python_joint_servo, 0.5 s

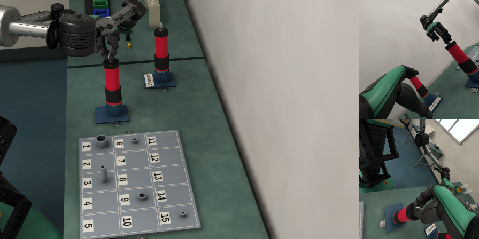R joints 89 60 -97 90 126 -71 -80, 448 -219 228, -2 0 -100, -19 98 0, 1, tips 15 39 124, 23 55 125, 6 55 125, -10 41 60, -22 41 54. L joints 30 7 -16 63 95 -57 -86, 571 -13 156, 26 -66 -70, -26 65 -71, 96, tips 15 12 123, 21 -106 124, 4 -106 125, -12 -107 122, -28 -104 102. Torso joints 342. Base. Camera -525 -1660 1184, 54 61 -58, 75 -67 0
right.servo_j([1.552, 1.043, -1.701, 1.577, 2.193, -1.231, -1.394])
right.gripper.move(0.001)
right.move_thumb(0.015, 0.039, 0.124)
right.move_index(0.023, 0.055, 0.125)
right.move_middle(0.006, 0.055, 0.125)
right.move_ring(-0.010, 0.041, 0.060)
right.move_little(-0.022, 0.041, 0.054)
left.servo_j([0.527, 0.114, -0.280, 1.106, 1.652, -0.998, -1.504])
left.gripper.move(0.096)
left.move_thumb(0.015, 0.012, 0.123)
left.move_index(0.021, -0.106, 0.124)
left.move_middle(0.004, -0.106, 0.125)
left.move_ring(-0.012, -0.107, 0.122)
left.move_little(-0.028, -0.104, 0.102)
torso.move(0.342)
base.move(0.000, 0.000, 0.000)

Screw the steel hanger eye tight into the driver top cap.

right.servo_j([1.637, 1.266, -1.819, 1.958, 1.697, -0.754, -0.318])
right.move_thumb(0.015, 0.039, 0.125)
right.move_index(0.023, 0.056, 0.125)
right.move_ring(-0.010, 0.041, 0.063)
right.move_little(-0.021, 0.040, 0.058)
left.servo_j([0.529, 0.113, -0.279, 1.099, 1.653, -0.998, -1.508])
